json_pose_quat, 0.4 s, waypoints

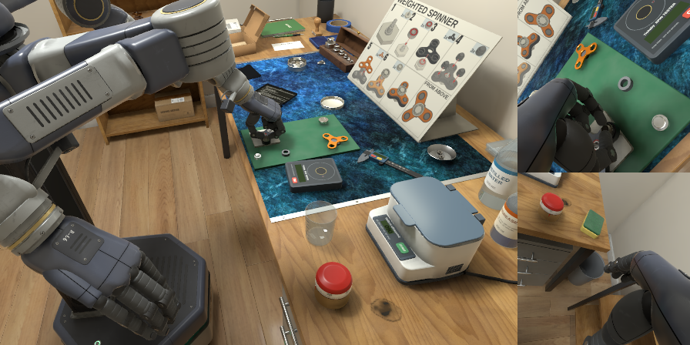R 267 -471 187, 0 0 -100, 94 -34 0, 96, tips 15 -12 123, 21 106 124, 4 106 125, -13 107 122, -28 104 102. L 492 77 26, -1 10 -99, -99 10 2, 1, tips 18 -34 106, 19 -57 108, 6 -44 64, -10 -42 58, -22 -42 52. Base. Camera 429 -732 594, 3 76 -65, 100 -9 -5
{"right": {"position": [0.267, -0.471, 0.187], "rotation": [0.002, -0.819, -0.573, 0.000], "gripper": 0.096, "thumb": [0.015, -0.012, 0.123], "index": [0.021, 0.106, 0.124], "middle": [0.004, 0.106, 0.125], "ring": [-0.013, 0.107, 0.122], "little": [-0.028, 0.104, 0.102]}, "left": {"position": [0.492, 0.077, 0.026], "rotation": [0.028, -0.669, 0.742, 0.042], "gripper": 0.001, "thumb": [0.018, -0.034, 0.106], "index": [0.019, -0.057, 0.108], "middle": [0.006, -0.044, 0.064], "ring": [-0.010, -0.042, 0.058], "little": [-0.022, -0.042, 0.052]}, "base": [0.000, 0.000, 0.000]}

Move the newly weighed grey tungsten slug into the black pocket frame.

{"right": {"position": [0.266, -0.471, 0.187]}, "left": {"position": [0.492, 0.079, 0.022], "rotation": [0.003, -0.670, 0.743, 0.000], "gripper": 0.000, "thumb": [0.018, -0.035, 0.105], "index": [0.019, -0.056, 0.107], "middle": [0.006, -0.045, 0.064], "ring": [-0.010, -0.042, 0.057], "little": [-0.021, -0.041, 0.053]}}
